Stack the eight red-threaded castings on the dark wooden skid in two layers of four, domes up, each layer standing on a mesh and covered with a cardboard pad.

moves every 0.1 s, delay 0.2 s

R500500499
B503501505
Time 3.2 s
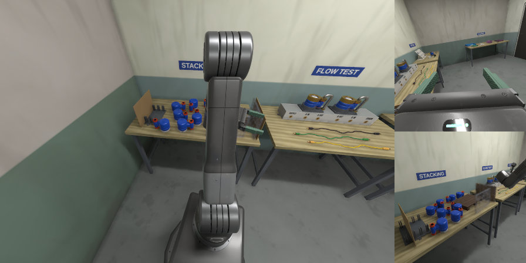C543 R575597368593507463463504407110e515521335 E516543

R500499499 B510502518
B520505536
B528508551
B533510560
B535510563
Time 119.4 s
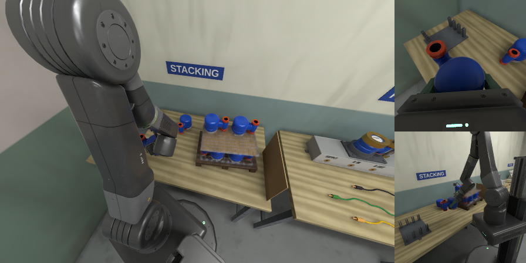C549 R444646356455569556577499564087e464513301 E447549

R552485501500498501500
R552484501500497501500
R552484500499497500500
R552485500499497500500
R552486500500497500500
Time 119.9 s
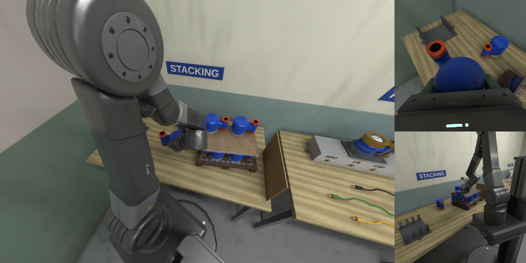C549 R473638356451569553573499568087e473513295 E447549

R553488501500497500500
R553489501500497501500
R554491501499497501500
R553493501499498500500
R544498503500498500500
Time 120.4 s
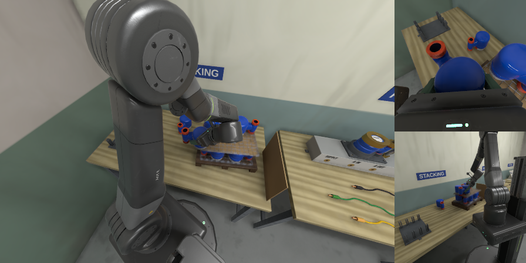C549 R502632357449570549569499573087e484516296 E447549

R534502503500498500500
R521505503
R511505501
R504503500501499501500
hold
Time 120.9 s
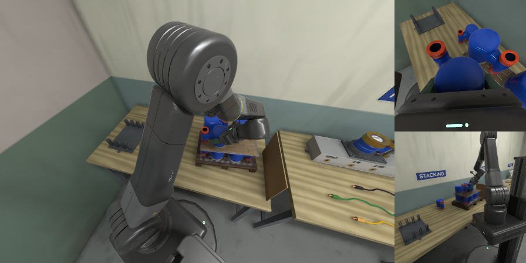C549 R524633358447571546566500575087e497523300 E447549

R499498500500500501500
hold
hold
hold
hold
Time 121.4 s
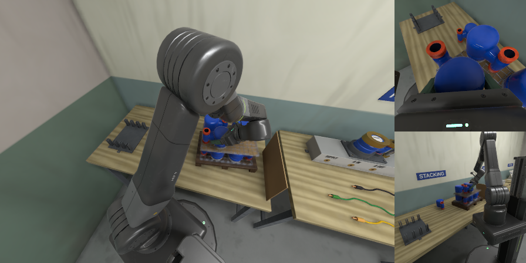C549 R525635358447571546565500576087e499524301 E447549

hold
R498496499
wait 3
R499501500500501501500
R498506501
R498508501500501501500
R498508500500501501500
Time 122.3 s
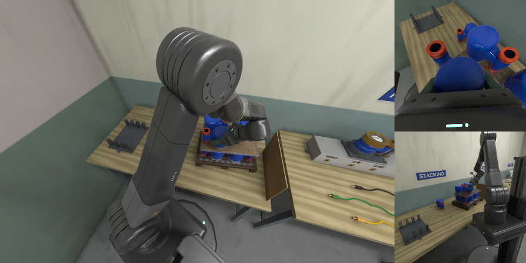C549 R525635359447571546566500575087e499524302 E447549

R498506499
R498505500500501500514
R499502500
hold
R499500499
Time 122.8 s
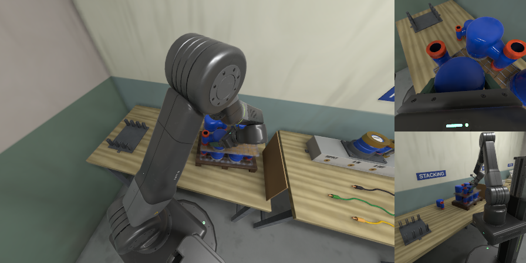C549 R524641359448571547567500574087e501526304 E447549

hold
hold
hold
hold
R501492498
R504484495
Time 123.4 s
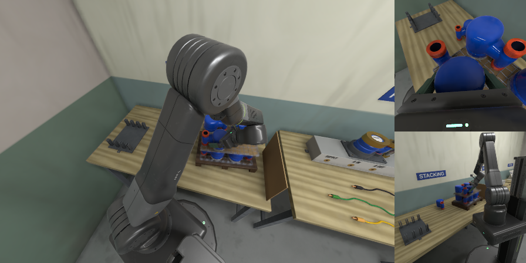C549 R524641359447571547567500574101e502526304 E447549

R507476492
R509470491
R508467493500498499500
R504469499500496499500
R493476513500494499500
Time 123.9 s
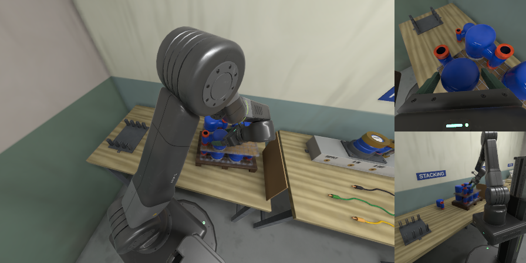C549 R528631356447571547567500574101e499523299 E447549

R483483527500491498500
R476489538500487497500
R472493543499486497500
R471497545499486498500
R471500545500486498500
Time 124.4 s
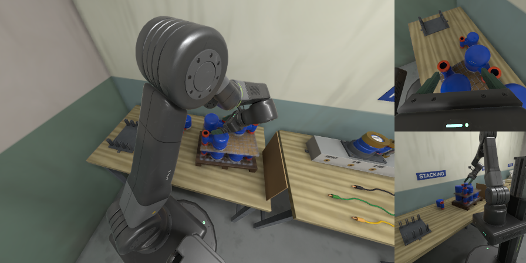C549 R523619366444573539555498583101e492521302 E447549

R471506543500486497500
R471512542500487497500
R472517542499487497500
R474521541499486497500
R475525540499486497500
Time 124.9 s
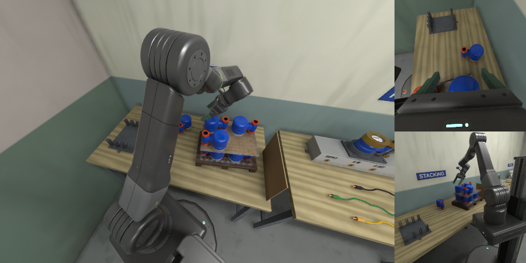C549 R508621390439576522531498595101e489528319 E447549

R477527538499487497500
R479530537500487497500
R481533536500487497500
R482536535500487497500
R483536532500488497500
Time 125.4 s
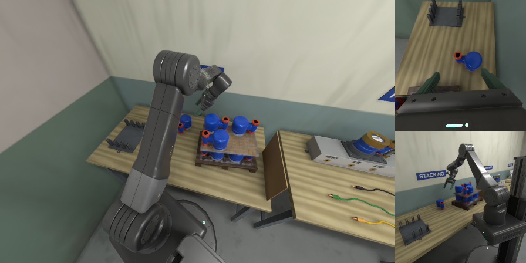C549 R495636412440580503505499600101e485544341 E447549

R485532525500490498500
R488527517501493498500
R492519509501496499500
R494512503
R497506500
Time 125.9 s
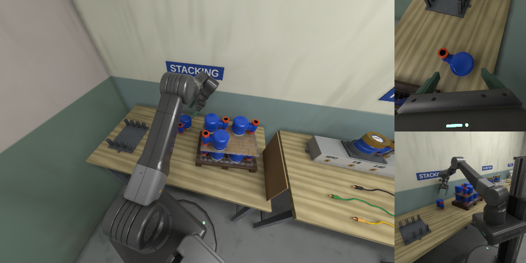C549 R487654428445583491484500599101e481565357 E447549

R499502500
hold
hold
hold
hold
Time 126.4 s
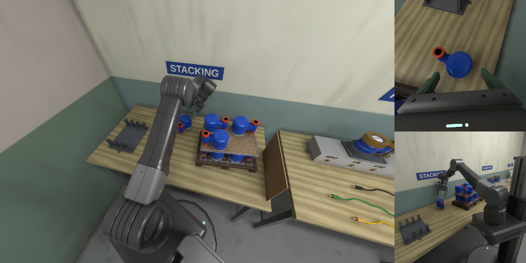C549 R485658429445583490483500598101e480568359 E447549

hold
R501499498
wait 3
R497508498
R493518496
R489527496
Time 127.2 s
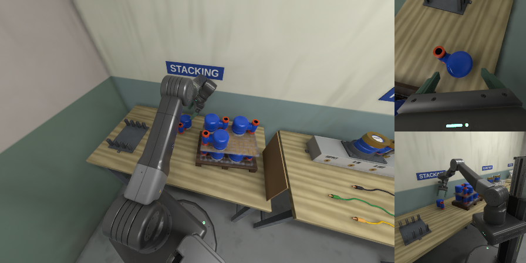C549 R486658429445583490483500598101e481568359 E447549

R488530497
R488530497
R489526497
R491519497
R494513498500500500460
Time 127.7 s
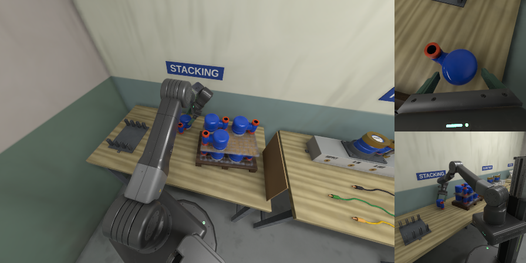C549 R481672428445583490483500598101e479573362 E447549

R497507498500500500460
R498503499500500500460
R499500499500500500460
R499500499500500500490
R499500499500500500490
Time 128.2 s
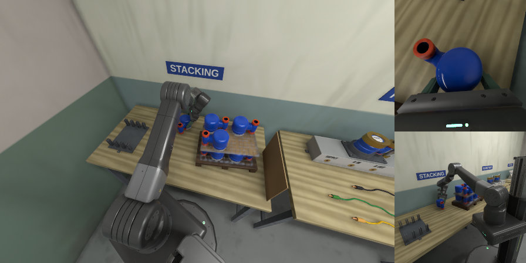C549 R478679427445583490483500598085e478576363 E447549

R499500499500500500490
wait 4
R499494499
R499487499
R502474498500501500500
R508464497500503501500
R518455496500506501500
R525453493499508501500
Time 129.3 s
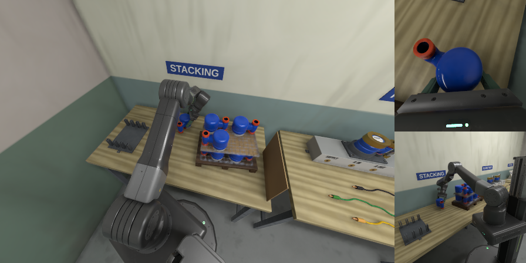C549 R478675426446584491483500599085e477572361 E447549

R530452491499510502500
R532454491500511502500
R533453490500511502500
R533454489500512501500
R534454489500512501500
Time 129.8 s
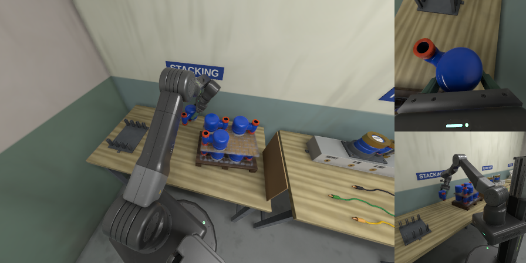C549 R491652424444583500500499600085e483558351 E447549

R534455488500512502500
R534456487501512502500
R534457485501512501500
R535458482500513501500
R536461478500513502500
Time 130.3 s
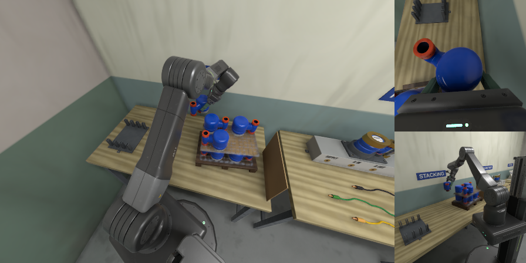C549 R510629418445582514523498597085e490545339 E447549

R536469471500512502500
R535477465500512501500
R534484461500512501500
R534488458500512501500
R534492457499512501500
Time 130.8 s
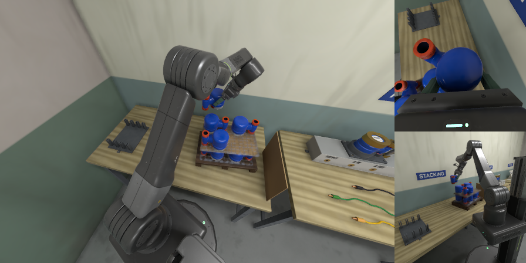C549 R529612404450582527545498589085e496535324 E447549

R533494456499511501500
R532497456500511501500
R532498456500512501500
R532499456500512501500
R531501456500511500500
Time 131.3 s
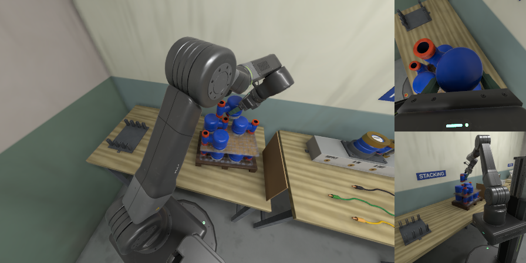C549 R548610381457582537564499577085e500529310 E447549

R529507458500511500500
R527514461500512501500
R522525468499512501500
R516535475499510501500
R509536483500508501500
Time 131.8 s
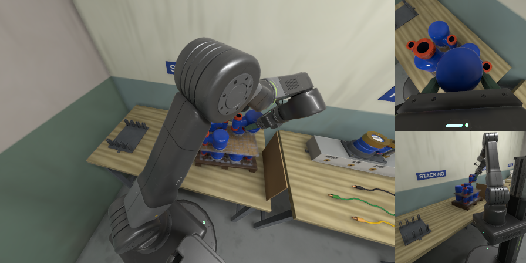C549 R566614358467582546580499560085e506527299 E447549

R504530489500506501500
R501520494
R500510497500501501500
R499503498
R499500499
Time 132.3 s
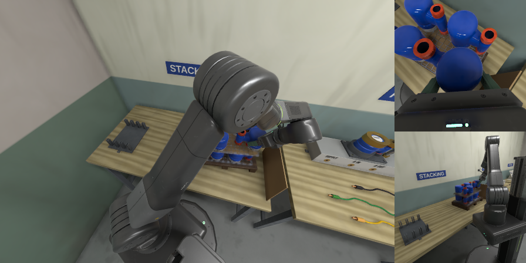C549 R571633350474583548587499549085e512531297 E447549

hold
hold
hold
R498496499502500501500
hold
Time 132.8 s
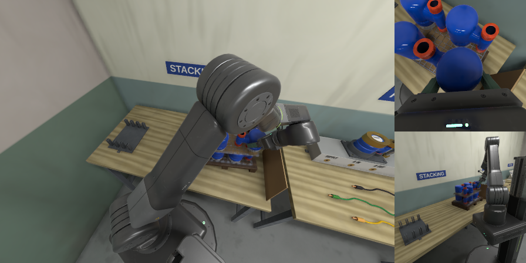C549 R572635350474584548588500548085e513532298 E447549

R497496499501501501500
R494497499
R493499498501501501500
R493502498
R494505499501501502500
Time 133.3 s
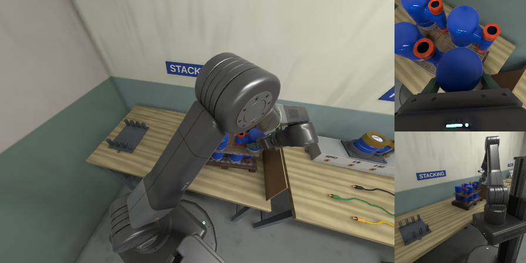C549 R570635350474583549588499547085e513531297 E447549

R496507499
R497506499501500501500
R498504499
R498503500500500500514
R498501500
